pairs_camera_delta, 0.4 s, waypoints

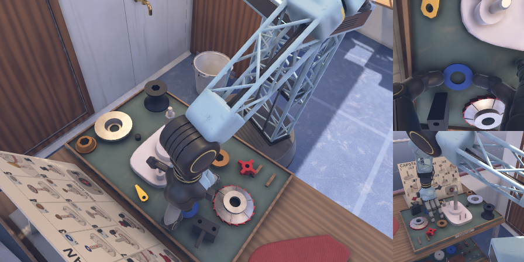R -27 190 709, -5 60 80, 53 -66 53, 48, tips 0 -37 160, 30 108 169, 0 33 160, -30 108 169. Camera 699, 7 -61 -79

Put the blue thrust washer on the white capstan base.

position x=+0 y=-9 z=-13 rotation rx=-0.6 ry=-0.3 rz=+0.2 grip=-15 thumb thumb_x=+0 thumb_y=+3 thumb_z=-1 index index_x=+0 index_y=-8 index_z=+5 middle middle_x=+0 middle_y=-5 middle_z=-2 ring ring_x=+0 ring_y=-8 ring_z=+4
